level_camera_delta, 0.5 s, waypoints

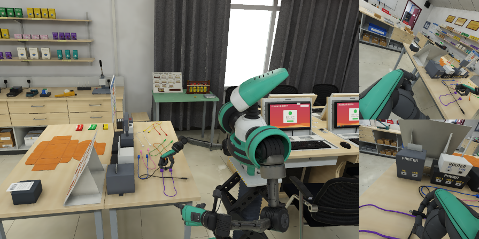R -62 879 1431, 0 89 -46, -100 0 0, 0, tips 17 35 106, 19 56 108, 6 45 62, -10 43 56, -22 42 50. L 65 717 896, -2 40 91, 100 -1 2, 72, tips 15 12 123, 15 -106 124, 6 -44 74, -10 -40 67, -21 -39 60. Base. Camera 934, 1 35 94, 100 -3 0

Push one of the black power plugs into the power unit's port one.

R453503528501567500499t502518489i504483488m500499500r500499501l501499501 L500500500500500500500t500500500i500500500m500500500r500501500l501500499 B500501500
